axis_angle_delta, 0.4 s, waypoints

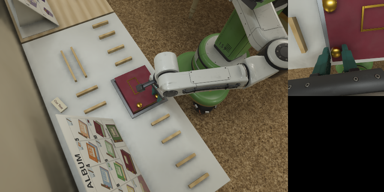R 703 192 53, -1 -1 -100, 7 -100 0, 28. Base. Camera 966 440 773, -26 -34 -90, -87 50 6

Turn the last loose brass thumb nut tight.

position: 0.0 0.0 0.0; rotation: 0.00 0.00 1.00 7.1; gripper: 3.6
base: 0.0 0.0 0.0
